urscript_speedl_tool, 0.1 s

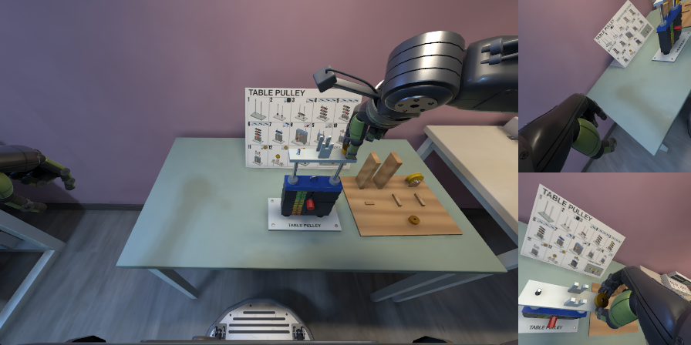R 201 286 324, -1 100 -1, 37 1 93, 20, tips 13 29 124, 23 64 125, 6 63 125, -10 40 62, -21 40 56. L -395 308 213, 1 100 0, -43 1 -90, 23, tips 15 -20 125, 15 -74 125, 6 -43 74, -10 -40 66, -21 -39 60. Base. Head 0 49. Camera 584, 0 75 66, 100 0 0

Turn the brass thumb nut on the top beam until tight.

speedl(in_tool([0.001, -0.003, -0.005, -0.02, 0.01, 1.41]), a=5) # right
rq_move(240) # right
set_thumb([-0.025, -0.096, 0.036]) # right
set_index([0.005, 0.044, 0.015]) # right
set_middle([0.002, 0.045, 0.020]) # right
set_ring([0.000, 0.000, 0.000]) # right
set_little([0.000, 0.000, 0.000]) # right
speedl(in_tool([0.000, 0.000, 0.000, 0.00, 0.00, 0.00]), a=5) # left
rq_move(194) # left
set_thumb([0.000, 0.000, 0.000]) # left
set_index([0.000, 0.000, 0.000]) # left
set_middle([0.000, 0.000, 0.000]) # left
set_ring([0.000, 0.000, 0.000]) # left
set_little([0.000, 0.000, 0.000]) # left
set_base([0.000, 0.000, 0.00])
set_head([0.00, 0.00])
